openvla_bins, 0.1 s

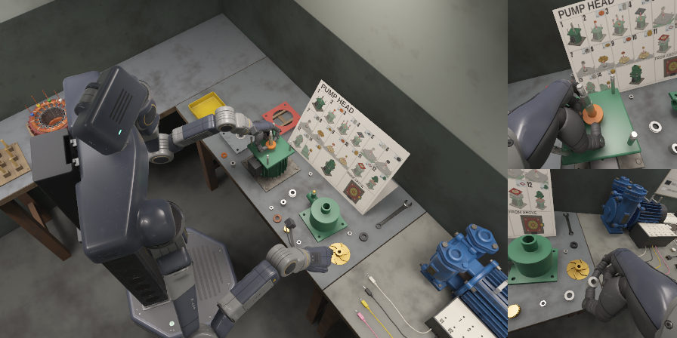R 195 268 1385, 3 19 98, 100 -3 -2, 6, tips 18 31 107, 18 61 109, 6 45 63, -10 42 56, -22 41 51. L 62 -84 1595, 32 71 63, -70 63 -35, 19, tips 17 -23 106, 17 -70 108, 6 -45 63, -10 -42 56, -22 -42 51. Base. Camera 1466, -3 -52 -86

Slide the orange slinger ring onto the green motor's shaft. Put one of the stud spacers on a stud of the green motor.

128 128 128 128 128 128 0 128 128 128 128 128 128 128 128 128 128 128 128 128 128 128 128 130 131 128 128 128 10 128 128 128 128 128 128 128 128 128 128 128 128 128 128 128 128 128 128
